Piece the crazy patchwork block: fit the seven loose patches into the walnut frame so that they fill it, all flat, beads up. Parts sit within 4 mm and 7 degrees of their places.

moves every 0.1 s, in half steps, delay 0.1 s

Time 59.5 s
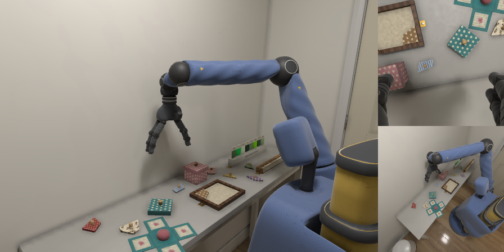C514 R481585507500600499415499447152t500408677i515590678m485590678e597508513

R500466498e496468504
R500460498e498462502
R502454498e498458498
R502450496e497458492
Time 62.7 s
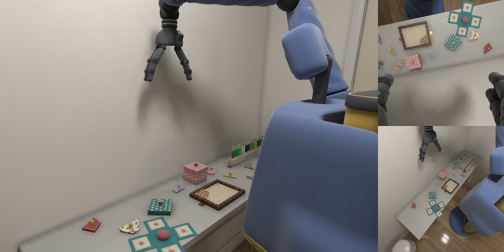C514 R481513507500600499415499447152t500408677i515590678m485590678e597437511

R500460496e496462502
R500456496e496460500
R500454496e498460500
R500458496e496462502
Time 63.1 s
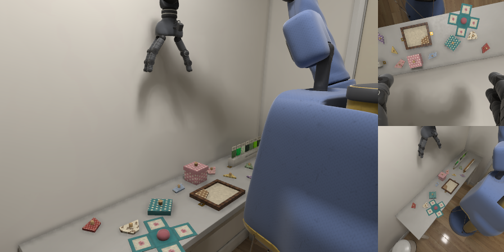C514 R481504507500600499415499447152t500408677i515590678m485590678e597428511

R500458498e496462502
R500460498e498462502
R502466496e499462506
R502472496e497466512
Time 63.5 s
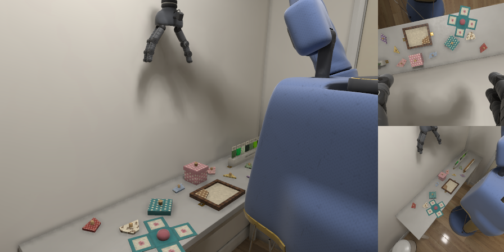C514 R481496507500600499415499447152t500408677i515590678m485590678e597420512

R500478498e495476511
R500484498e496486504
hold
hold
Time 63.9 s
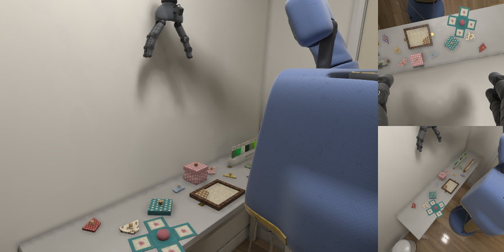C514 R481492507500600499415499447152t500408677i515590678m485590678e597414513

hold
hold
hold
B499501500
B496507500
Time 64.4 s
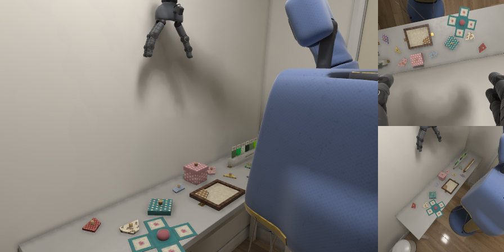C514 R481492507500600499415499447152t500408677i515590678m485590678e597414513

B491516500
B485526500
B479536500
B474543500
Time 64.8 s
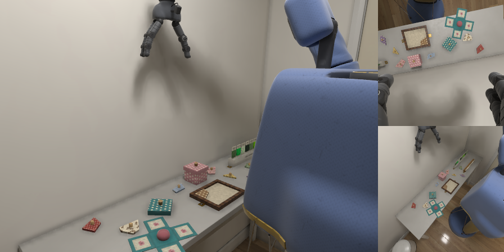C514 R478492501500600499415499447152t500408677i515590678m485590678e593414506

B470549501
B468553501
B467556500
B468555500
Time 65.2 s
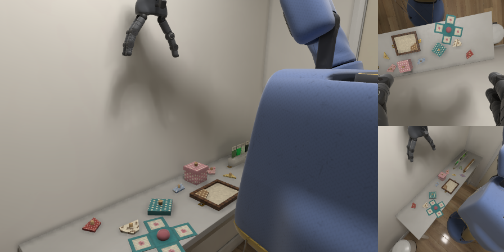C514 R466492478500600499415499447152t500408677i515590678m485590678e582414484

B468553500
B471548501
B475543501
B479535500
